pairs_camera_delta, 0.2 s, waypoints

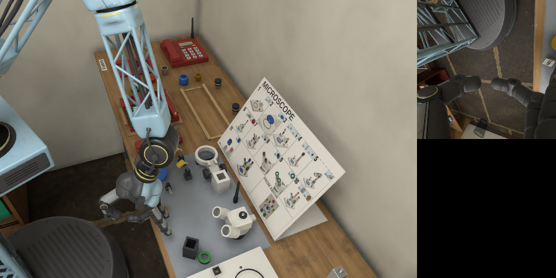R -232 218 944, -43 74 52, 89 25 39, 16, tips 0 -21 158, 30 121 160, 0 18 160, -30 123 159. Base. Camera 933, 5 -69 -72

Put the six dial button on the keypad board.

position x=+37 y=-18 z=+2 rotation rx=+3.5 ry=+9.6 rz=-2.5 grip=+1 thumb thumb_x=+0 thumb_y=+0 thumb_z=+0 index index_x=+0 index_y=+2 index_z=-3 middle middle_x=+0 middle_y=+1 middle_z=+0 ring ring_x=+0 ring_y=+2 ring_z=-2 | base forward=+0 left=+0 turn_left=+0.0
